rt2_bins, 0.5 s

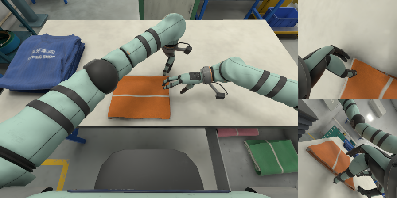R 424 -103 863, 0 50 -86, 0 86 50, 79, tips 12 -7 104, 18 82 106, 4 86 106. L 534 -81 838, -52 24 -82, -74 34 58, 39, tips 13 -14 105, 18 -65 105, 4 -65 105. Base. Head 0 53. Camera 159 -2 1298, 45 0 -89, 0 -100 0

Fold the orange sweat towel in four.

0 128 128 128 128 128 128 5 128 128 128 128 128 128 128 128 128 118 130 118 128 128 128 130 128 128 128 128 128 128 128 128 128 128 128 128 128 128
